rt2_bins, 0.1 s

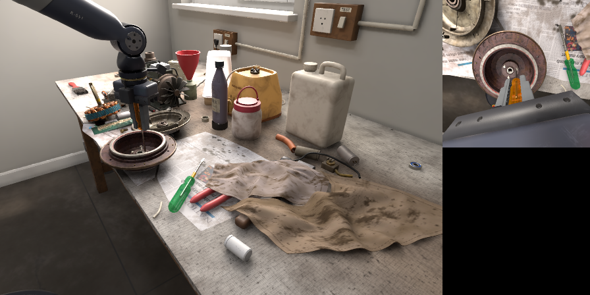R 586 12 127, 0 0 -100, 48 -88 0, 19. Base. Camera 356 -702 461, 50 71 -49, 82 -57 0

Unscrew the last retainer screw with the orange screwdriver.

0 127 128 128 128 128 174 254 128 128 128
